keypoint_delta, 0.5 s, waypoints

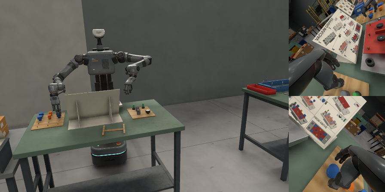R -751 629 1693, 0 100 -1, 38 -1 -93, 61, tips 17 8 123, 27 85 125, 6 85 124, -13 40 66. L -157 509 1810, 0 100 -1, 46 1 89, 38, tips 17 -20 124, 26 -74 125, 6 -74 125, -13 -41 66. Base. Camera 692, -1 29 96, 100 4 0

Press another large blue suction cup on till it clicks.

R500525500498499504502499495t500500500i500500500m500500500r500501499 L500500500498500496502500504t500500500i500500500m500500500r500500500 B500500500
